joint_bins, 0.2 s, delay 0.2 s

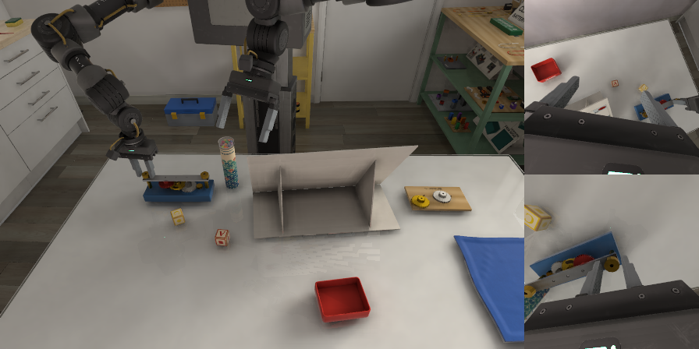R joints 75 35 -108 100 -65 -17 -32, 460 -256 92, 0 0 -100, 9 -100 0, 34. L joints 102 24 -102 127 -74 -31 -7, 530 116 349, 56 -18 -81, -30 -95 0, 110. Torso joints 826. Base. Camera 1126 356 758, -72 -24 -65, -27 96 -5

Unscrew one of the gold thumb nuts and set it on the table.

121 130 140 127 121 124 206 78 128 128 128 128 128 128 129 255 128 128 128 128
